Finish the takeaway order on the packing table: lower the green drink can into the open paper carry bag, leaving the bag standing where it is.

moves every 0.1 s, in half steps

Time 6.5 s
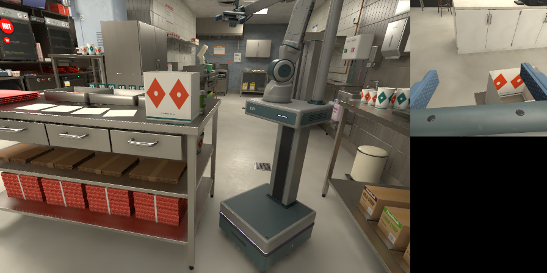C519 R526450540460529413408485537110e623415546

hold
R498502500
R494506502500502498500
R484516503498502494500
R474530504499504490500e471494512
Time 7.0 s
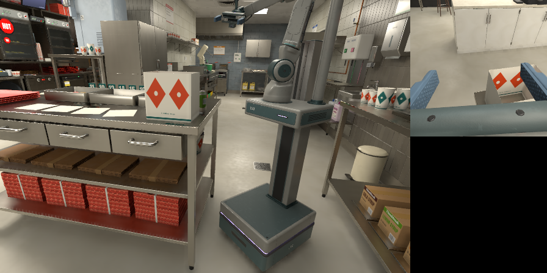C519 R525451540460529413409487538110e621414546

R462546503499506484500e463494517
R456558503499508480500e453494517
R450572500502510476500e439492510
R446584498504510474500e429492505
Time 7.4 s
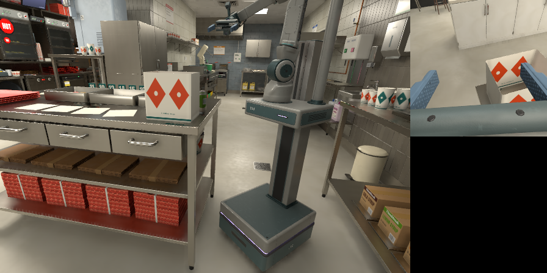C519 R516463540460534415410499543110e611413549

R446596496508512471500e424494497
R450604492512514469500e421498486
R455610491516514469500e419500476
R461612491520514469500e420504466
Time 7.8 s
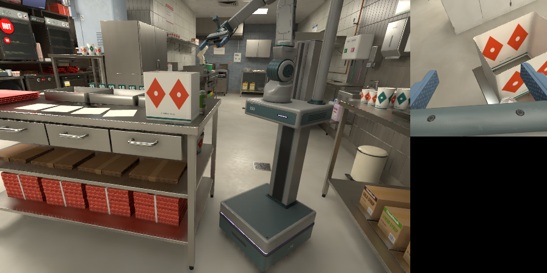C519 R505484539461549422415515551110e595412546

R468610494526514472500e425508453
R476604496530512476500e434510443
R484594499532512478500e444512436
R488582505533512480500e455516433
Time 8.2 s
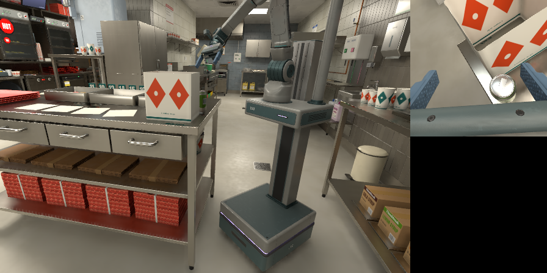C519 R500506538466569437424518562110e580414535

R491568507535510486500e465516427
R493554510533510490500e475516428
R495542510530508494500e483516435
R495530510526506496500e490516441
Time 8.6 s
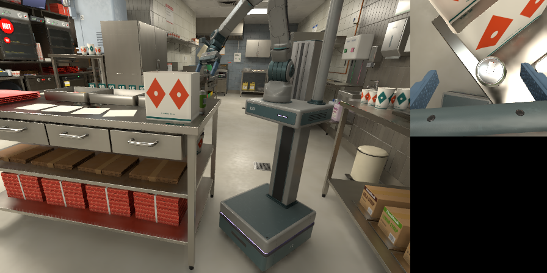C519 R498518540468584457429509570110e574418520

R497520508522504498500e495516452
R497512508516504499500e499512462
R498508506512502499500
R498504504506502500500
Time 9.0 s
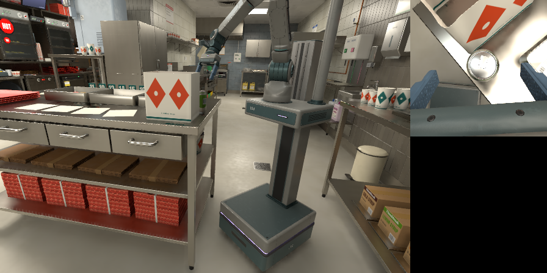C519 R498521541468589469431501572110e573420512

hold
hold
hold
hold
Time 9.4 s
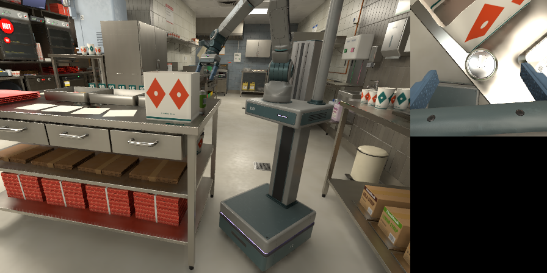C519 R498521541467589469431500573110e573420512

R490530493
R481562487
R475590482e422542472
R475598482e414552468
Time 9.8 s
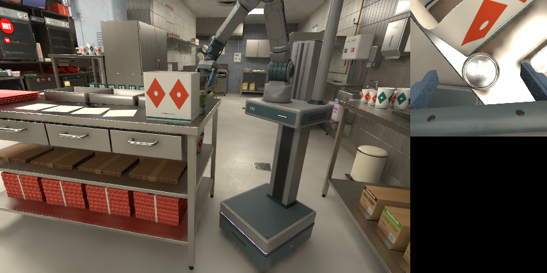C519 R494532539468589469431500573110e564425509

R485590489e421550476
R492574495
R498550500
R500532500502500500460
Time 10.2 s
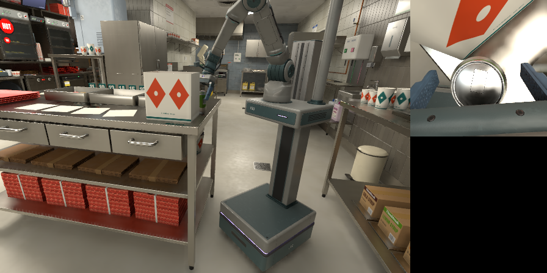C519 R492548537468589469431501573110e550434506

R500516500502500500460
R500508500500500500460
R500502500500500500460
R500500500500500500460
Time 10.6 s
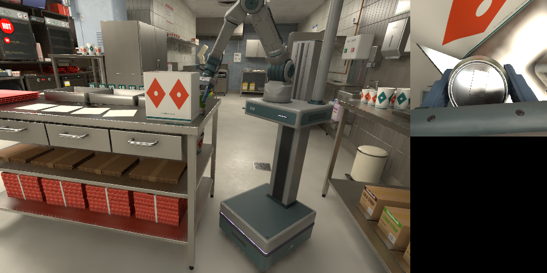C519 R492550537468590470431500573065e549435505

R500500500500500500490
R500500500500500500490
R500500500500500500490
hold
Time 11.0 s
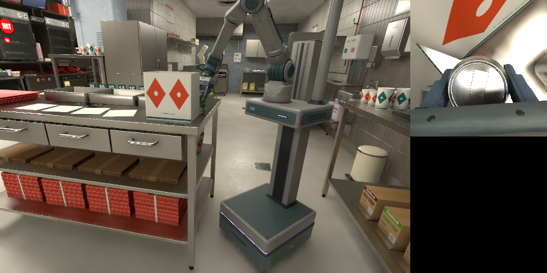C519 R492550537468590469431500573065e549435505

hold
R500478500
R500452500
R500424502e557458510
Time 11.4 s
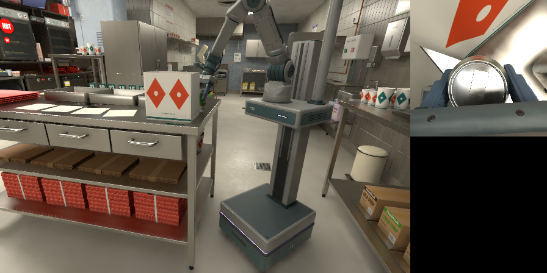C519 R492546537468590470431500573065e552432506

R502406506e569456515
R501396508e575454519
R501392510e577458522
R501390510500504500500e573466519
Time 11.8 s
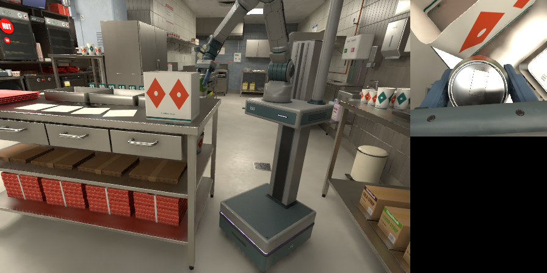C519 R492525539468590470431500573065e567423510

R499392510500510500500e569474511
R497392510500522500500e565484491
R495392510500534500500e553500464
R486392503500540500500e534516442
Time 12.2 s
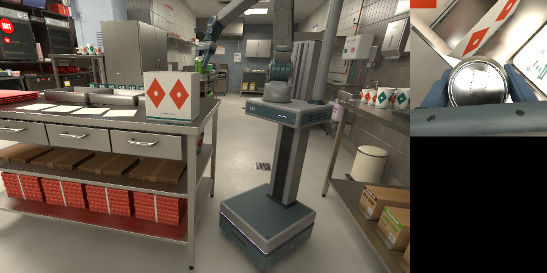C519 R492503541464590475443500582065e580420508

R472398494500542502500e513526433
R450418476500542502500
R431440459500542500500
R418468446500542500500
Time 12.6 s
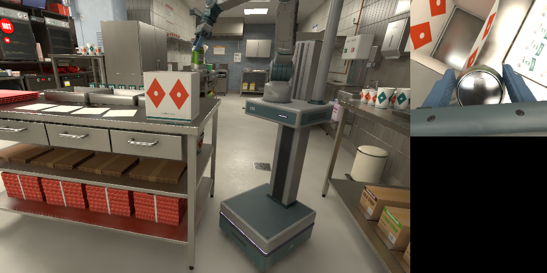C519 R483486537458590487469500595055e579426494

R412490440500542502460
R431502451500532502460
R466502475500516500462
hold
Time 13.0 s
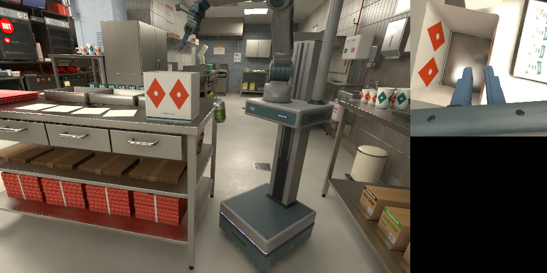C519 R470485527456590496491499600004e571436485

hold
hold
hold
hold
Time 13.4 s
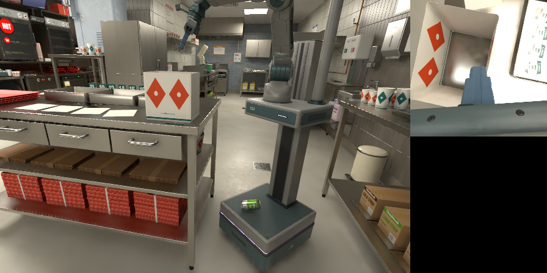C519 R470485527456590496491500600000e571435485

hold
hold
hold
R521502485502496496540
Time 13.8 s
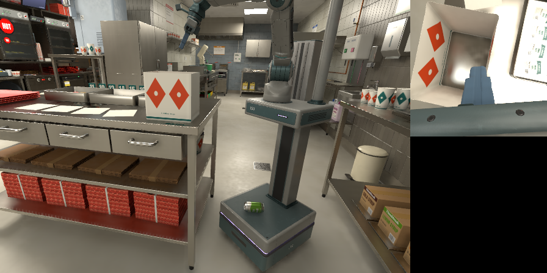C519 R470485527456590496491500600000e571435485

R546502469504490494540
R572504451505484492540
R586506442505482490540
R591508438505480486540
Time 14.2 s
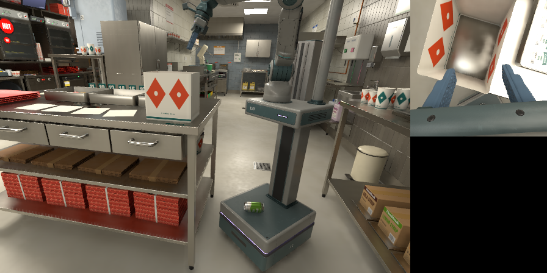C519 R483486519461592495481497598076e584435481

R591510436507480486534
R589514436505480488500
R589520436505480488500
R587524436505478486500
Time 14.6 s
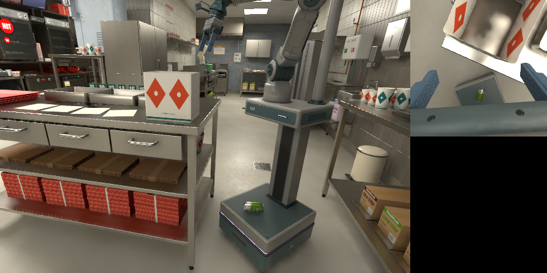C519 R501488506469595494467495594110e600437476

R585530434505478486500
R581534434503480488500
R579538433503480488500
R577542435503478488500
